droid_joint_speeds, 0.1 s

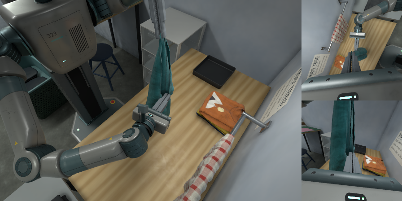R joints 63 22 -58 87 -59 60 -58, 604 106 1064, -23 93 -28, 97 24 0, 2. L joints 118 32 -69 104 103 -102 -163, 557 105 1334, 38 -17 -91, -82 -51 -25, 4. Torso joints 706. Base. Camera 822 -233 1608, -38 43 -82, 75 67 0

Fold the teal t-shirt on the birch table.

[0.05, 0.10, -0.04, 0.14, -0.11, -0.10, 0.14, 1.00, 0.01, 0.05, -0.01, 0.05, -0.03, 0.03, 0.38, 0.95, 0.000, 0.000, 0.000, 0.00]
